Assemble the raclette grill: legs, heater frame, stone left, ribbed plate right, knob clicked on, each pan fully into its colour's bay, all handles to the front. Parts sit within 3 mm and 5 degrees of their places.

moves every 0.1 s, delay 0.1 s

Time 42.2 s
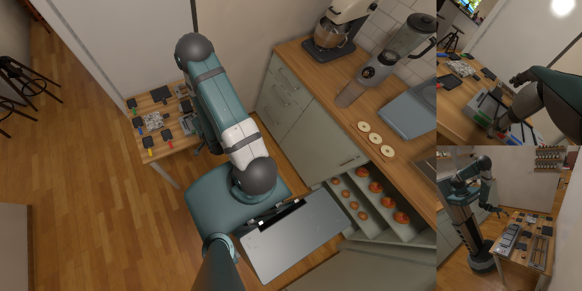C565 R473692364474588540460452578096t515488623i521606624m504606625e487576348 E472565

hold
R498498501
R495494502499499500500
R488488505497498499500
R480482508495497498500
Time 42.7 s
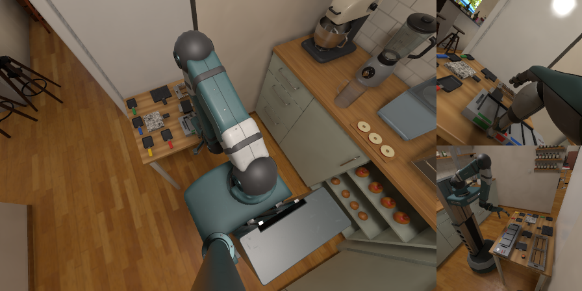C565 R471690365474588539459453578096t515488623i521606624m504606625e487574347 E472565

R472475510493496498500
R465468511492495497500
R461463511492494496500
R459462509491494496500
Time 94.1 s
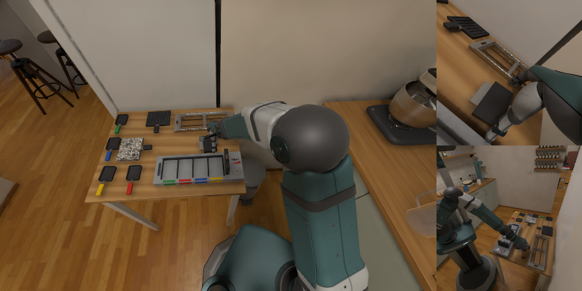C556 R494664369484599496485502599096t515483621i522606624m504606625e532550286 E533556

R505523496t501517503i499488501m500488500
Rt502519504i500486500m500488500
Rt502518505i500490500m500489500
Rm499500500
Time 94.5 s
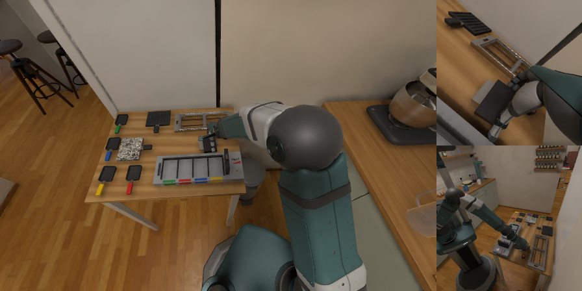C556 R493666369486599492484505599092t513486619i521592625m504595625e531551287 E533556

Rm500503500
Rt503515503i500499500
Rt504520503
Rt504519505i500493500m500495500
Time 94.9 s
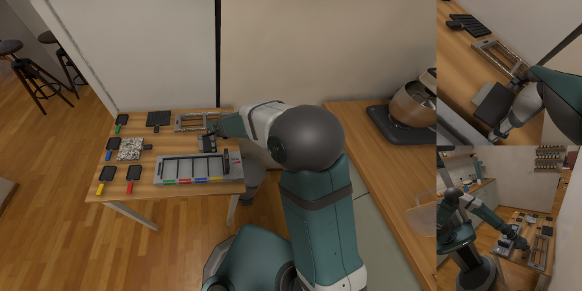C556 R493664369486599492484505599093t511485621i521589625m504596625e531551287 E533556

Rt504537505i500482499m500489499
R499501501499500500500t503540499i499475498m500484499
Rt502526499i499484500m500490500
Rt501507499i500505501m500495500
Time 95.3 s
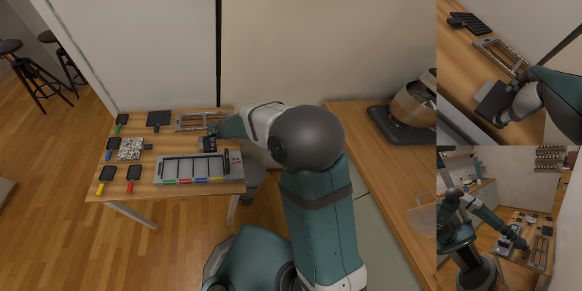C556 R493666368486599491484506599058t515510626i521570624m504595625e532551286 E533556

R501502499500500500500t500492498i501524501m500498500
R500502500t499489498i501524500m500499500
Rt499488499m500501501
Rt500494499i500509499
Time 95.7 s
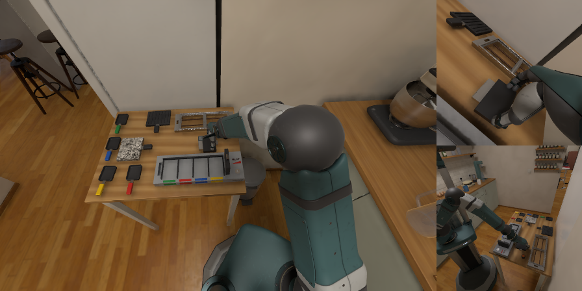C556 R493666368486599492484506599075t515503625i521591625m505593625e532551286 E533556

Rt500492500i500508500m499508501
R500501499500501501500t500488498i500508500m499516500
R501501499501502501500i500507500m499518500
R502498500502502502500i500505499m500509499
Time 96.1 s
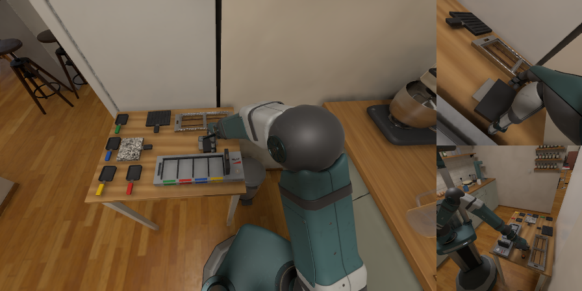C556 R493666368485599493485505599096t515491624i522602625m504605626e532551286 E533556

R502496500503502502500m501500500
R502497500503502502500m500496500
R502499500502502502500
hold
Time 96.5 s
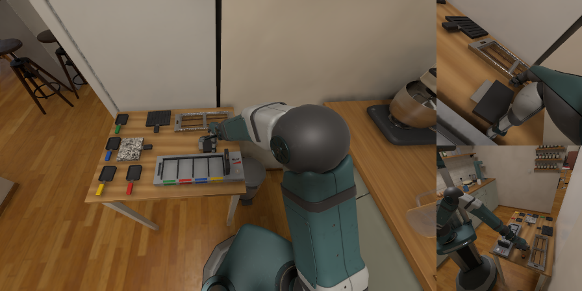C556 R494665368482598497487501599096t515488623i522605624m504607625e533550285 E533556

hold
R500503500
R500507499
R500509499
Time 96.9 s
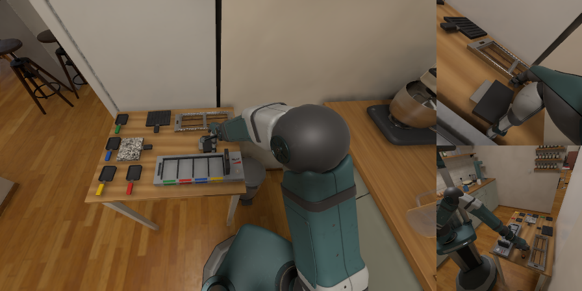C556 R494666368481598497488500599096t515487623i522605624m504607625e533550285 E533556

R500509500
R500509500
R500507500
hold
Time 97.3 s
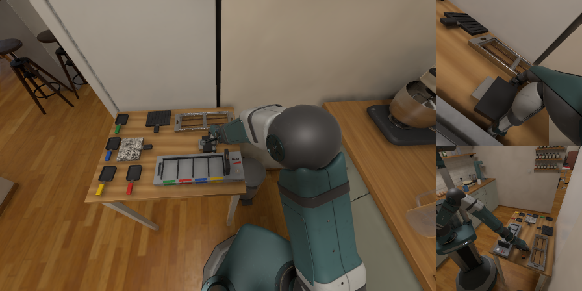C556 R494670368481598497488500599096t515488623i522605624m504606625e532552287 E533556

hold
hold
R500502499
hold
hold
hold
Rm500500501
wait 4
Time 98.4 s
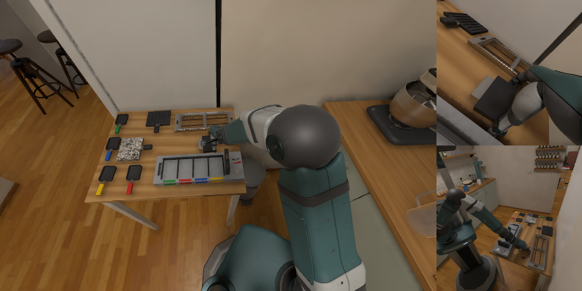C556 R494670368481598498488499599096t515487623i522605624m505606625e532552288 E533556

Rm499501500
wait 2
Rm498501500
Rt500517502i500488501m499488500
hold
Ri500488500m500488500
Rt500501500i499499500m500499500
Rt501519502i499487503m500495501
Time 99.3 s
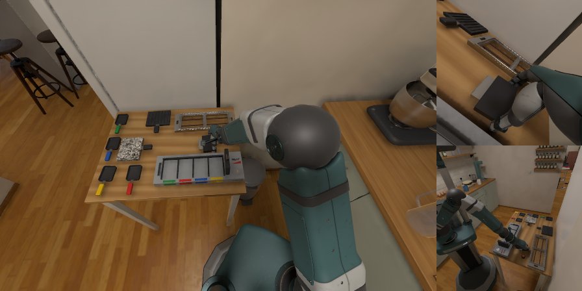C556 R494670368481598498488499599086t515497624i522598625m504600625e532552287 E533556

Rt502539498i499475502m500489501
Rt503553492i499464499m500483500
Rt504550492i499463499m500482500
Rt504550492
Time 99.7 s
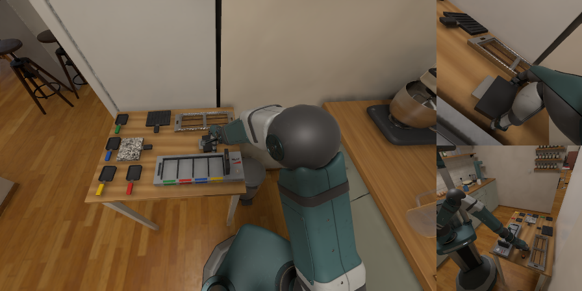C556 R494670368481598498488499599083t514500625i521598625m505599625e532552288 E533556

Ri499462499m500482500
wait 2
R499497499
R499492499
R501486501502497498500
R503483503504494496500
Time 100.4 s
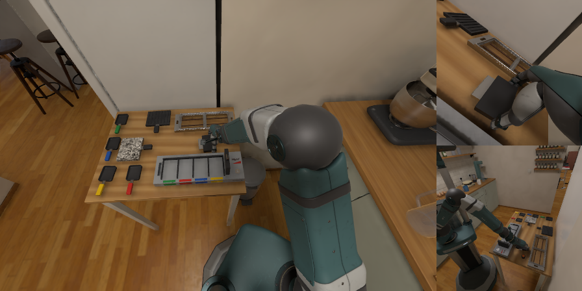C556 R494668368481598497488500599083t514500625i522598625m505599625e532551287 E533556

R505480506508491495500
R507478509511489493500
R509475510513487490500
R510473511514485488500
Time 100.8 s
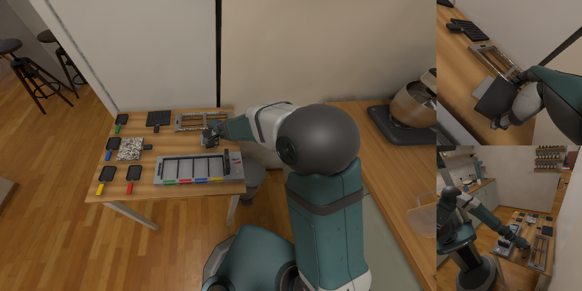C556 R497660371489599507476491597083t514500625i522598625m505599625e534548283 E533556

R511471511515485487500
R511472511516486487500t505550491
R512473511515487486500
R511474511515488486500
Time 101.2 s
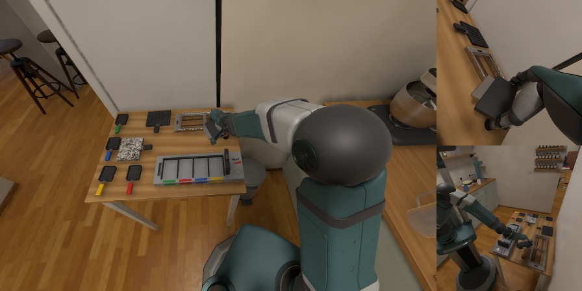C556 R502648377505596528452478585083t515500625i522598625m505599625e537544278 E533556

R510478509513490488500
R508482506510493490500
R506488504507495493500
R504493503504497496500
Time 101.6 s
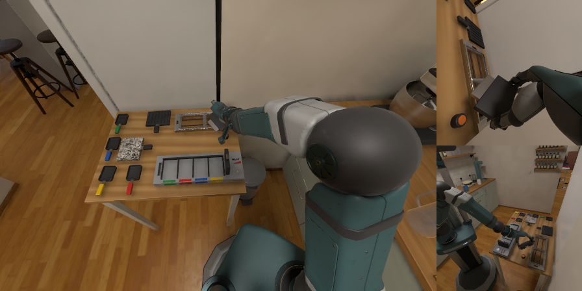C556 R507638381516587547436473572083t516500625i522598625m505599625e539541275 E533556

R502497502502499498500
hold
hold
hold
B497500497
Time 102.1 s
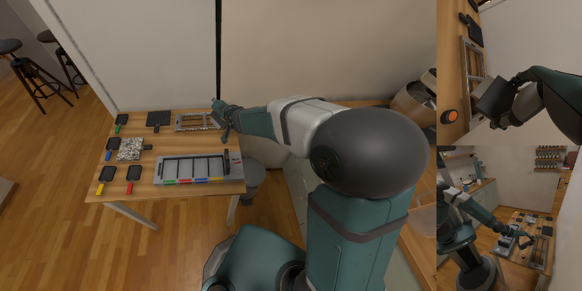C556 R508637382519584551433473569083t516500625i522598625m505599625e540541274 E533556

B493500491
B487500484
B482500478
R500499499 B477501472
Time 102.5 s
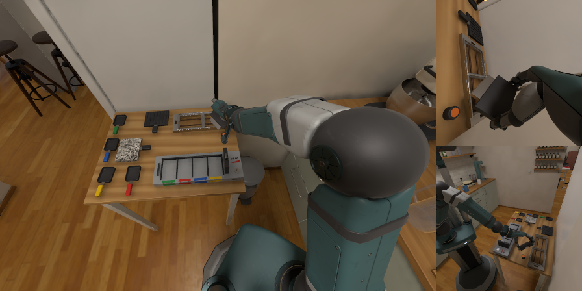C556 R508637382518584551433473569083t516500625i522598625m505599625e540541274 E533556

R501499499 B473501466
B468501462
B463501457
B458502449
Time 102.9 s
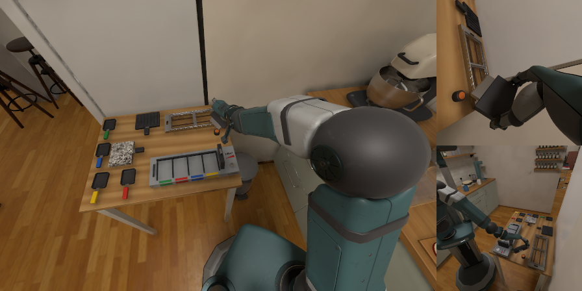C556 R508637382519584551433473569083t516500625i522598625m505599625e540541274 E533556

B454502443
R501499500 B451503440
B448503436
B444504432
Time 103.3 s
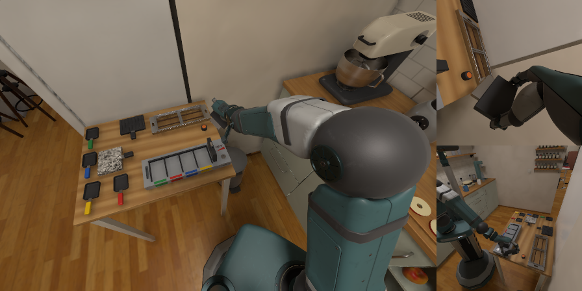C556 R508637382519584551433473569083t516500625i522598625m505599625e540541274 E533556

B441504428
B438504425
B436505423
B434505419
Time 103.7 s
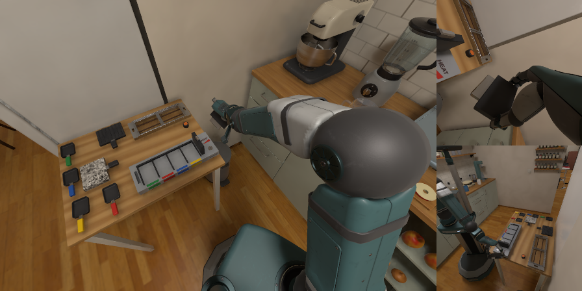C556 R508637382519584551433473569083t516500625i522598625m505599625e540541274 E533556

R501499500 B434505418
B432506418
B431506416
B431506417
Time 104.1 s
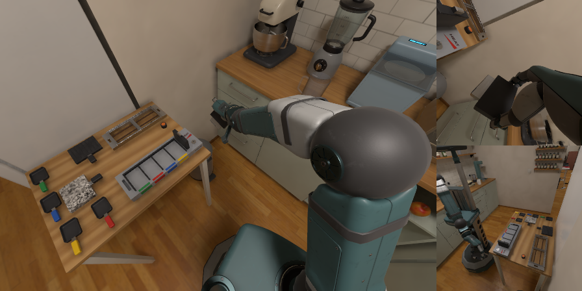C556 R508637382519584551433473569083t516500625i522598625m505599625e540540274 E533556

Rt502550491 B432506417
B431506417
B432506419
B433506420
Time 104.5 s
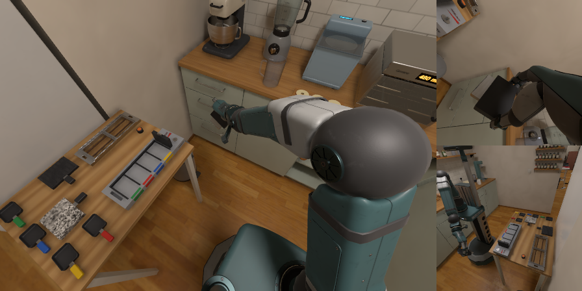C556 R508637382519584551433473569083t515500624i522598626m505599625e540540274 E533556

B435506421
B437505425
R500500500 B440505429
B442505431
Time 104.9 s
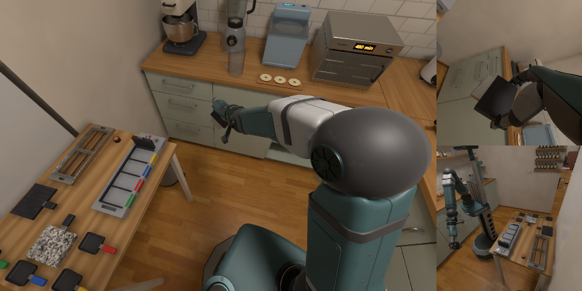C556 R508636382519584551433473569083t515500624i522598626m505599625e540540274 E533556

B445504435
R500500500 B449504442
B453503446
B456503450
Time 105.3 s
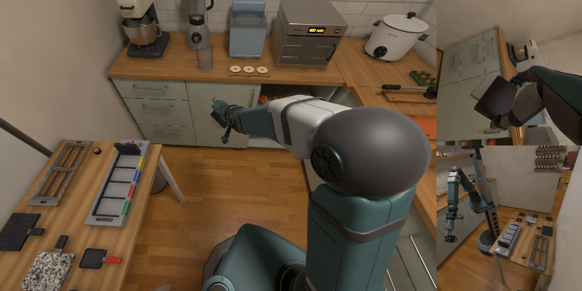C556 R508636382519584551433473569083t515500624i522598626m505599625e540541274 E533556

B460503456
R500499500 B465502462
B470502469
R499500500 B475501474
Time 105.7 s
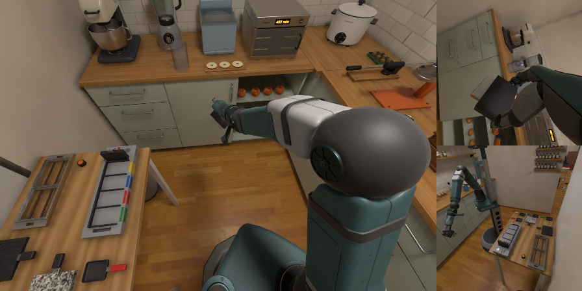C556 R508637382519584551433473569083t515500624i522598626m505599625e540541274 E533556

B479501481
B484501487
R500500500 B489501491
Rt504550492m499483500 B495501496
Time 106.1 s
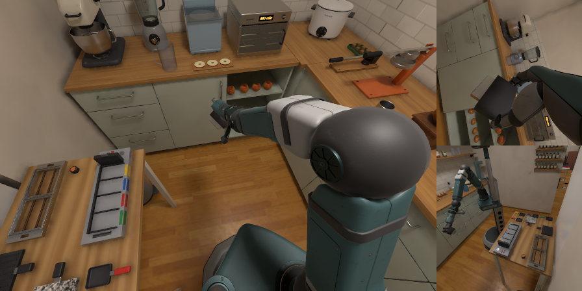C556 R508637382519584551433473569083t515500624i522598626m505599625e540541274 E533556

B497501501
B491501508
B480500519
R498498498 B468499536
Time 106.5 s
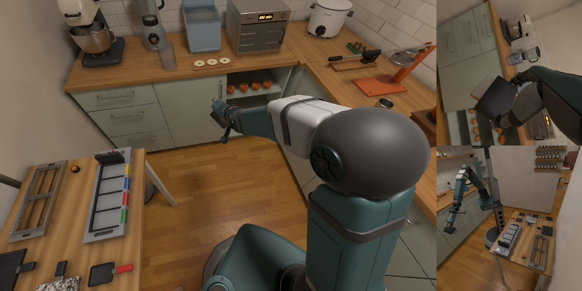C556 R508637382518584550433473569083t515500624i522598626m504599625e539541273 E533556

B458498551
R498499498 B450497560
B444496567
B438495572
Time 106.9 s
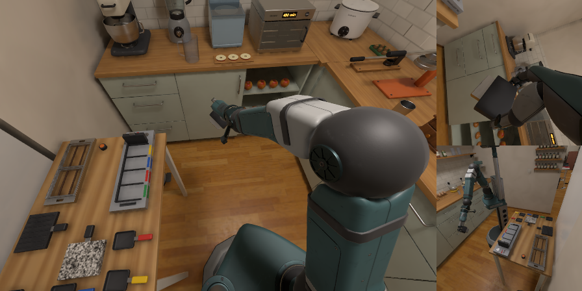C556 R507637382518584550433473569083t515500624i522598626m504599625e540541274 E533556

R499498499 B434494574
B432494574
B433494572
B435494569
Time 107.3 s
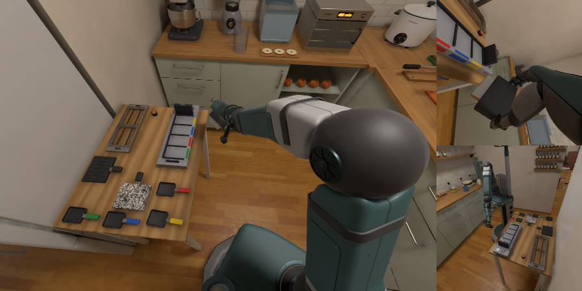C556 R507637382518584551433473569083t515500624i522598626m504599625e540541274 E533556

B439494564
B444495556
B451496546
R502500500 B460496537
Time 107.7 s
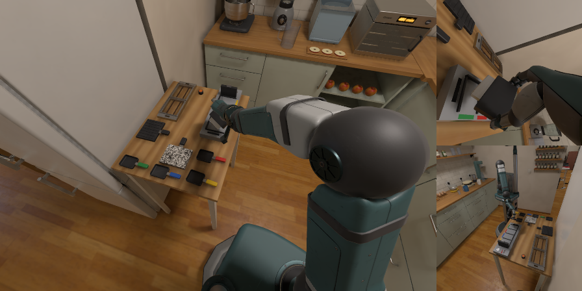C556 R507636382518584551433473569083t515500624i522598626m504599625e540540274 E533556

R501500500500500500500 B470497527
R501500501 B481498515
R502500502 B492498504
R502500501
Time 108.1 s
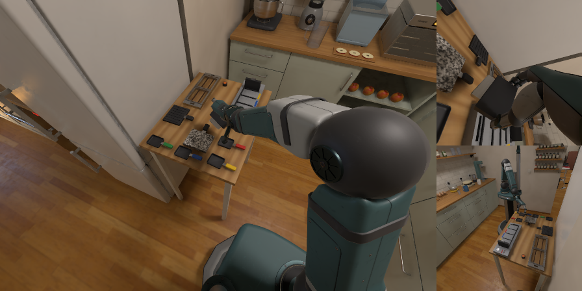C556 R508636382519584551433473569083t515500624i522598626m504599625e540540274 E533556

hold
hold
hold
hold
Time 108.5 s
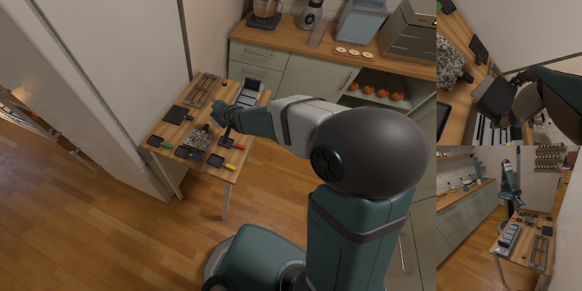C556 R508636382519584551433473569083t515500624i522598626m504599625e540540274 E533556

hold
hold
hold
R500500500
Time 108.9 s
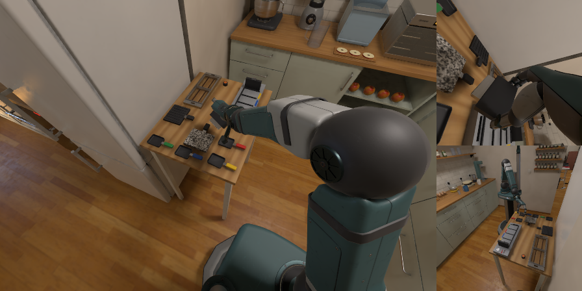C556 R508636382519584551433473569083t515500624i522598626m504599625e540540274 E533556

B500500500
R501500501502499498500
R503500502504498496500
R507502504507496492500
R509503506511493488500
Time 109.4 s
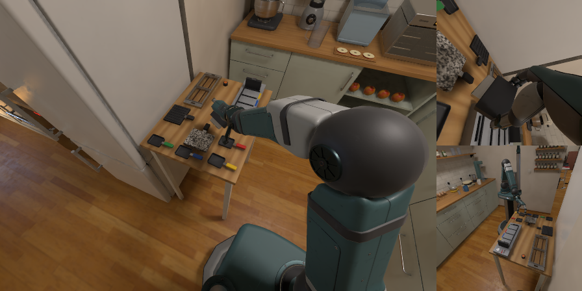C556 R508637383520582553431473567083t515500624i522598626m504599625e540541274 E533556

R512504509515492484500
R515506510518491481500
R517507511520492478500
R517507512520493477500
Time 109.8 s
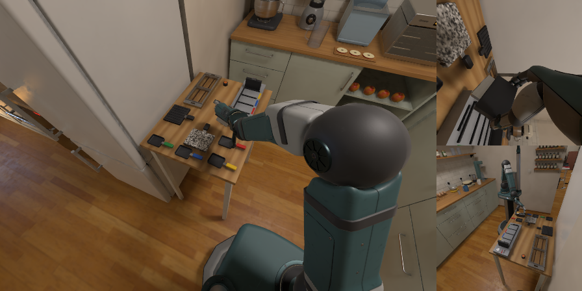C556 R514638387530563571418478553083t515500624i522598626m504599625e540543278 E533556

R517506511518495478500
R515507510516497480500
R512510508512498485500
R509514506509499489500
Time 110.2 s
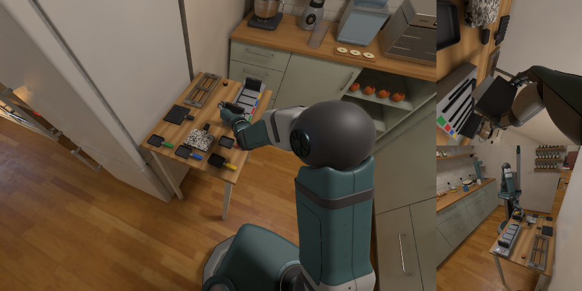C556 R521640392539531587410494542083t516500625i522598626m504598625e539549286 E533556

R506516503505500494500
R503515500502500498500
R501509499
hold
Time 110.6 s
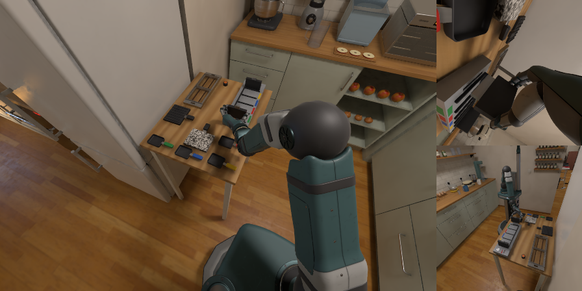C556 R523646394541519589409500541083t516500625i522598625m504598625e539555293 E533556

hold
hold
R500501500500500499500
R500503501501500499500
hold
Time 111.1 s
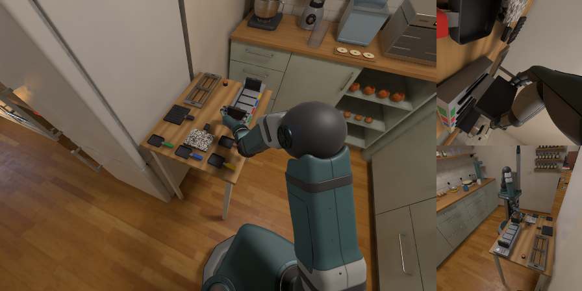C556 R523647394541518590409500541083t516500625i522598626m504598625e539556293 E533556

hold
Rt502550492i499462498m500483499
hold
R500500500
R500502500
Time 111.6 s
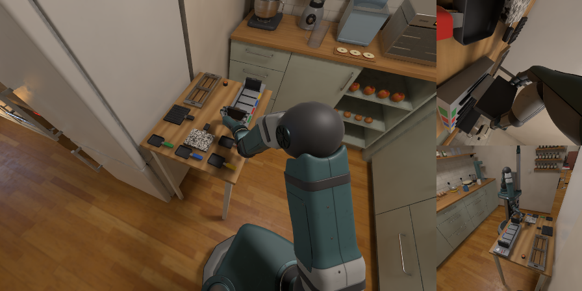C556 R523647394541518590409500541083t515500624i522597625m504598625e538557294 E533556

R500503499501500500500
R499504499
R499505500
R500505500
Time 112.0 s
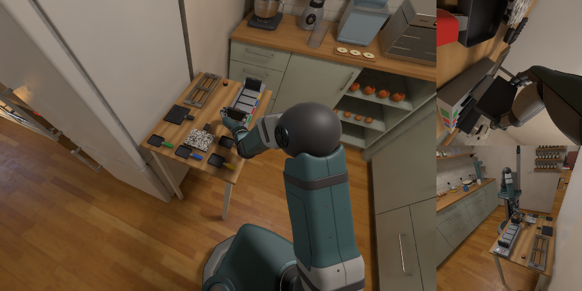C556 R523649394540517590409500541083t515500624i522597625m504598625e538558295 E533556

R501506500
R501507500
R500508500
hold
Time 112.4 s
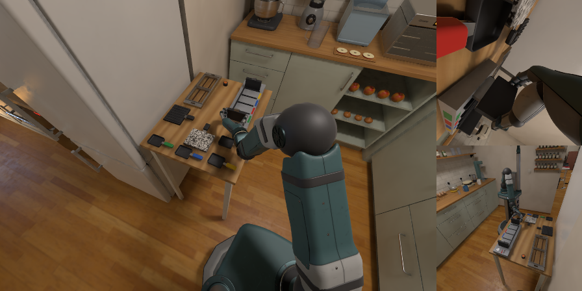C556 R523650395540516590409499541083t512500624i521597625m504599625e538559297 E533556

hold
Rt509550492
hold
R502506500
R502508500t510550492i499462498
R502511500
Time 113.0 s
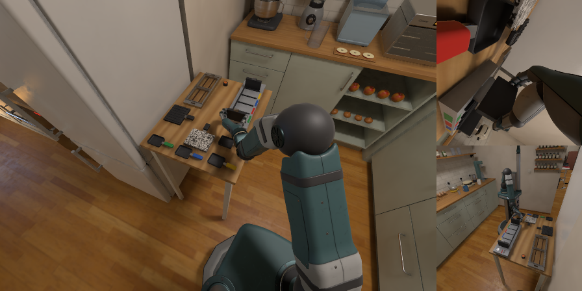C556 R523651395540516590409499541083t510500624i521597625m504599625e538560297 E533556

R502514500
R502516500t511550492m500483499
R502517499
R503517499
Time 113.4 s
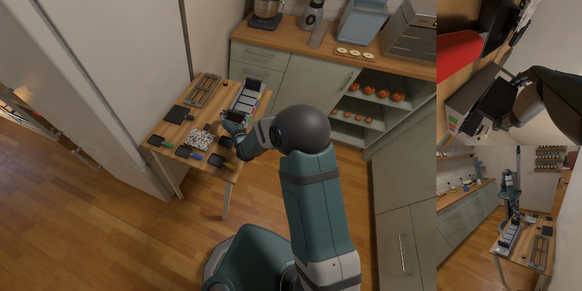C556 R523654395540516590409499541083t511500624i520597625m503599625e537562299 E533556

R503517500
R502518500t507551492i501465499m503483500
R502517500
R502516500
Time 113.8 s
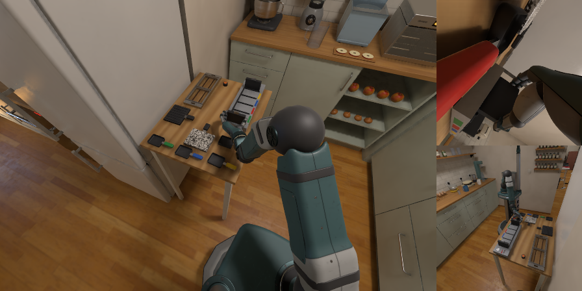C556 R523656395540515590409498541083t508500624i517598625m501599625e537565301 E533556

hold
hold
R502517500
R502519500
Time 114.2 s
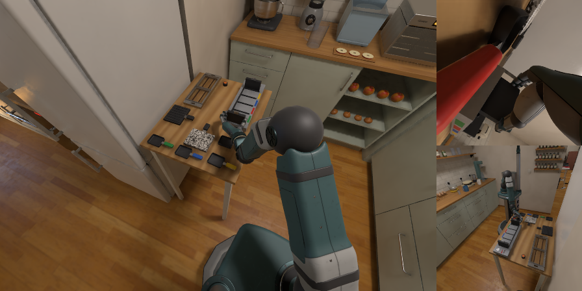C556 R523656395540515590409497541083t505500623i515598625m501599625e537565302 E533556

R502519500t512551493
hold
hold
hold
R502513500
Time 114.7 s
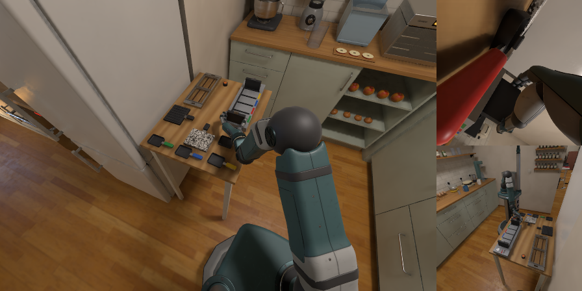C556 R523657395540515590409496541083t502500623i515598625m501599625e537566302 E533556

R502509500
R501503500
R501499500
R500497501
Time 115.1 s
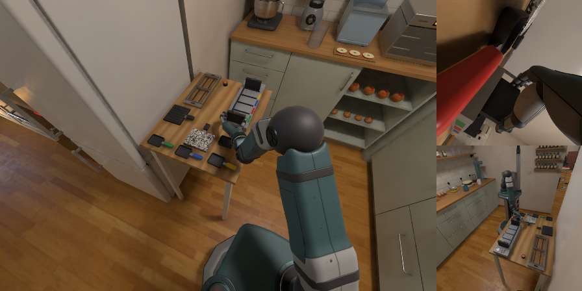C556 R523656395540516590409498541083t505500624i516598625m503599625e537564301 E533556

R500496500t506539497i502474501m500487500
R500496500t500514501i499491501m499496500
Rt496499500i498501500m498501500
Rt496497500i498503500m498503500
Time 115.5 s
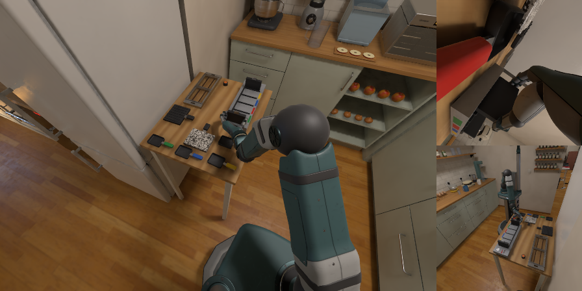C556 R523655394541517590409500541084t511499624i519598625m505598625e537562298 E533556

Rt496496499i498504500m499505500
Rt501493499i501506499m500507500
Rt505493499i502503499m500504500
Rt506496500i503501500m500501500
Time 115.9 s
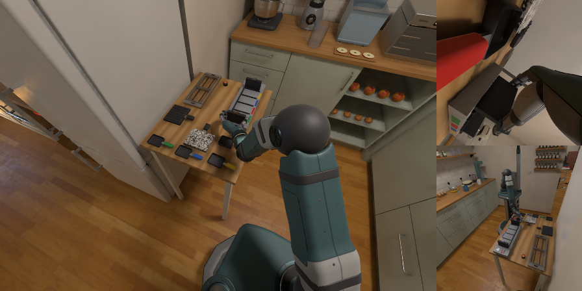C556 R523654394541517590409500541095t507493623i518604625m504604625e537562298 E533556

Rt505499500
hold
Rt502500500i501501500
hold
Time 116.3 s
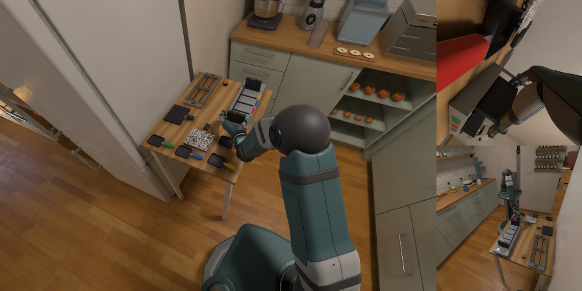C556 R523654394540517590409500541096t514489623i521604625m504605625e537562298 E533556

hold
R498498495500499500500
R495494489
R492489482500498500500
R491485478500497500500
